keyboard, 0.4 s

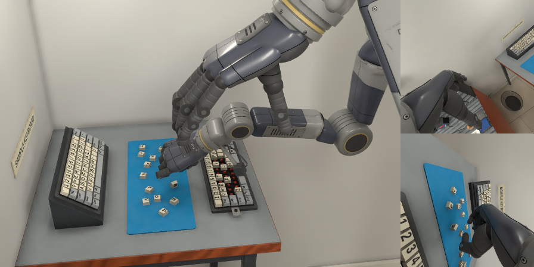R -72 702 962, -32 79 52, -85 0 -52, 13, tips 17 27 107, 18 67 108, 6 43 74, -10 40 66, -21 39 60. L 40 275 469, 0 100 0, 100 0 1, 96, tips 15 12 123, 21 -106 124, 4 -106 125, -13 -107 122, -28 -104 102. Base. Camera 750, 0 52 85, 100 0 0

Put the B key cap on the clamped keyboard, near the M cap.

R> d1 f27 s3 i4 j3
